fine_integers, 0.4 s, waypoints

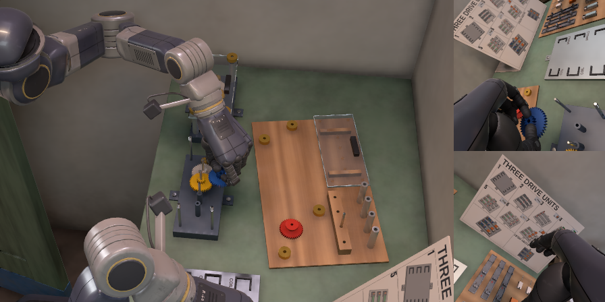R 491 -240 305, 0 0 -100, 100 0 0, 96, tips 15 -12 123, 21 106 124, 4 106 125, -13 107 122, -28 104 102. L 456 163 124, 3 -2 -100, -66 75 -3, 3, tips 18 -33 106, 19 -58 108, 6 -45 64, -10 -42 58, -22 -41 52. Base. Camera 523 -634 1166, -5 64 -77, 100 9 1
49086,-23980,30509,-22202,-22192,2,9600,1494,-1203,12307,2111,10564,12424,395,10632,12533,-1254,10668,12163,-2815,10435,10223,45634,16299,12440,-11069,29128,-433,278,1755,-3342,10650,1882,-5761,10793,627,-4479,6394,-958,-4156,5766,-2155,-4105,5199,0,0,0

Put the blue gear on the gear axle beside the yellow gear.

49100,-24018,30523,-22200,-22190,-6,9600,1492,-1201,12307,2112,10562,12425,393,10631,12533,-1256,10666,12164,-2816,10434,10224,43016,17139,11214,-11361,29112,-385,91,1719,-3637,10546,1933,-5421,10578,628,-4435,6420,-964,-4169,5756,-2095,-4027,5252,-3,-7,2
